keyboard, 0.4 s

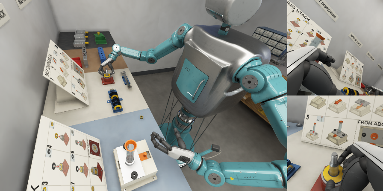R -220 590 809, 20 78 -59, -94 -2 -35, 27, tips 16 18 107, 17 77 108, 6 45 65. L 142 486 288, -39 6 92, 90 21 37, 96, tips 15 12 123, 21 -106 124, 4 -106 125. Base. Camera 641, 7 69 72, 100 -10 0

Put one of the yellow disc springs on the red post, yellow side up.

R> f1 x1 thumb 0 -4 1 index -1 5 1
